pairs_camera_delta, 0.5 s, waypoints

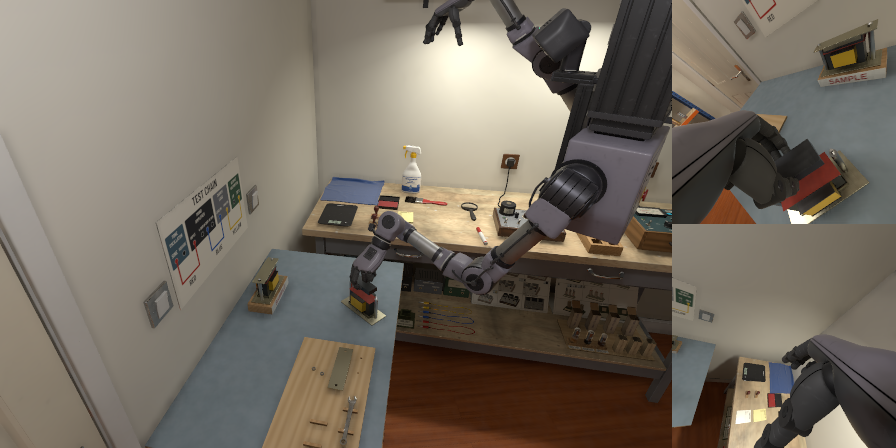R 345 -589 1271, 2 87 50, -74 -33 59, 96, tips 15 -12 123, 26 105 124, 5 106 125, -16 106 122, -40 102 103. L 91 194 1328, 2 86 51, 78 -32 53, 29, tips 15 -26 124, 23 -70 125, 5 -70 125, -12 -43 55, -28 -40 51. Base. Camera 1857, -2 -87 -50

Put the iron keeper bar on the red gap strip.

R: position x=+0 y=+0 z=+0 | L: position x=+4 y=-1 z=+5 rotation rx=+0.0 ry=-2.1 rz=-1.0 grip=-15 thumb thumb_x=+5 thumb_y=-39 thumb_z=-17 index index_x=-2 index_y=+21 index_z=-7 middle middle_x=+0 middle_y=+21 middle_z=-8 ring ring_x=+0 ring_y=+0 ring_z=+0 little little_x=+0 little_y=+0 little_z=+0 | base forward=+0 left=+0 turn_left=+0.0
